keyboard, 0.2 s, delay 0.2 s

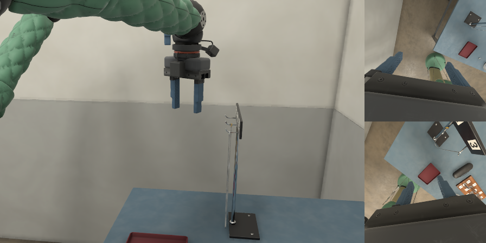R 11 188 763, 0 100 0, 77 0 -64, 60. L -53 44 1145, 0 100 0, 6 0 -100, 110. Camera 558, 0 29 96, 100 0 0

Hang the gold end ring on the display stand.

esc
